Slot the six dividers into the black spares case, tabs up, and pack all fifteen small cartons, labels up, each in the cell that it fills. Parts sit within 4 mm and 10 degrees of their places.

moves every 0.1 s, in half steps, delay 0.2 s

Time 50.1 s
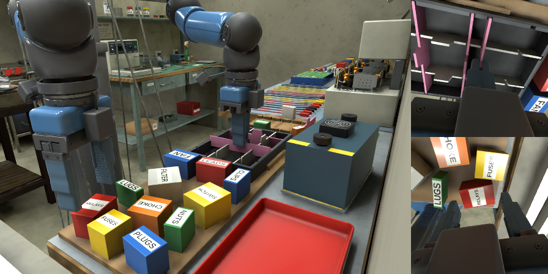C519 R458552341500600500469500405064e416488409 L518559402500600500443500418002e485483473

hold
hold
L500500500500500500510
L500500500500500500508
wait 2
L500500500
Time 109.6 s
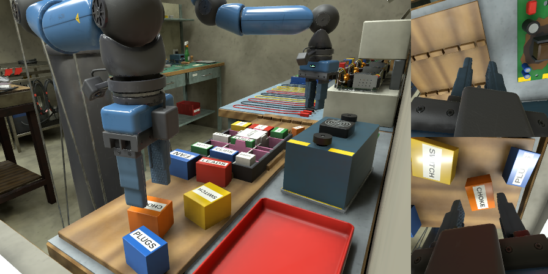C519 R479552341500600501463501407053e425487399 L577551454500600500552500415023e505481486

hold
R500512500
R500534500
R500538500500498500500
R500524500
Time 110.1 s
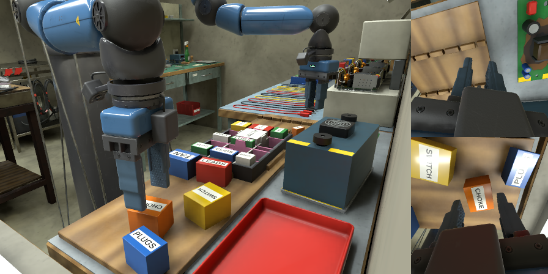C519 R479555341500600500463500407053e425487399 L577551454500600500552500415023e505481486

R501510502500500500488
hold
hold
hold
hold
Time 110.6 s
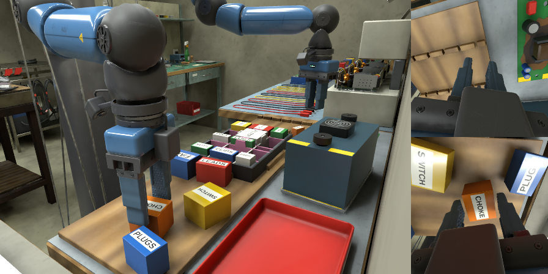C519 R479558341500600500464500407048e425487398 L577551454500600500552500415023e505481486

hold
R498482501 L490500487
R498454501 L475500463
R505436511500492500500 L460498443
R511434532500480500500 L451498430
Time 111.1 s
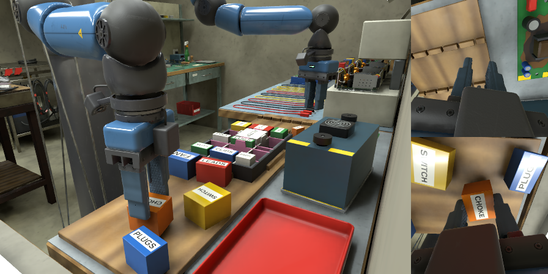C519 R479555341500600500464500407043e425487399 L576552452499600500552500415023e504481486

R520450557500466500500 L446498423
R529478579500452500500 L447500421
R535496592500444500500 L452500429
R536500595500442500500 L460500443
R536502595502442499500 L475500463
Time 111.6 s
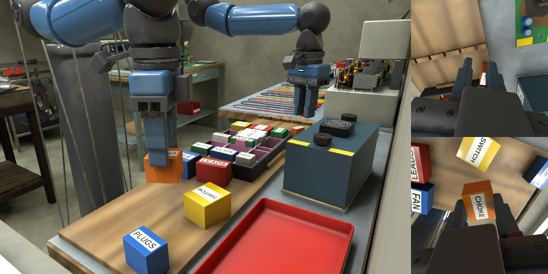C519 R486543358500600499499499400043e421488405 L561551430500600500552500415023e499482479

R536502595502442499500 L488498483
R536502595502442499500
R536502595502442499500
R536502595500442500500 L501500502
R537500597500442500500
